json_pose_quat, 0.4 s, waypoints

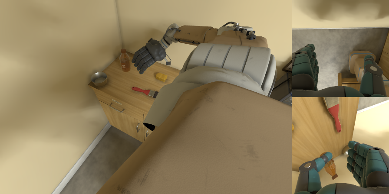R 401 -643 156, 54 42 -73, 8 84 54, 51, tips 0 -41 180, 43 36 183, 14 36 183, -14 36 183, -43 36 183. L 616 460 156, 0 0 -100, 0 -100 0, 156, tips 0 97 180, 43 -93 183, 14 -93 183, -14 -93 183, -43 -93 183. Camera 55 -67 717, 29 -52 -80, -88 -48 0
{"right": {"position": [0.401, -0.643, 0.156], "rotation": [0.260, 0.115, 0.922, 0.263], "gripper": 0.051, "thumb": [0.000, -0.041, 0.180], "index": [0.043, 0.036, 0.183], "middle": [0.014, 0.036, 0.183], "ring": [-0.014, 0.036, 0.183], "little": [-0.043, 0.036, 0.183]}, "left": {"position": [0.616, 0.460, 0.156], "rotation": [0.001, -1.000, 0.001, 0.002], "gripper": 0.156, "thumb": [0.000, 0.097, 0.180], "index": [0.043, -0.093, 0.183], "middle": [0.014, -0.093, 0.183], "ring": [-0.014, -0.093, 0.183], "little": [-0.043, -0.093, 0.183]}}

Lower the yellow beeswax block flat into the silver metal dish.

{"right": {"position": [0.289, -0.738, 0.113], "rotation": [0.365, 0.256, 0.878, 0.177], "thumb": [0.000, -0.040, 0.181], "index": [0.043, 0.037, 0.183], "middle": [0.014, 0.037, 0.183], "ring": [-0.014, 0.037, 0.183], "little": [-0.043, 0.037, 0.183]}, "left": {"position": [0.616, 0.459, 0.156], "rotation": [0.001, -1.000, 0.001, 0.001]}}
